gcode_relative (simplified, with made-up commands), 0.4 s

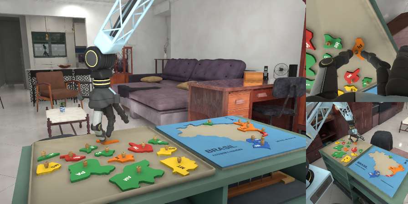R 855 107 45, 3 -4 -100, 50 -87 5, 21, tips 0 -23 176, 30 122 160, 0 21 178, -30 125 157. Base. Camera 102 550 326, 73 -66 -19, -67 -74 -1

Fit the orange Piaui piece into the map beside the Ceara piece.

G91 G1 X0.2 Y0.0 Z-5.0
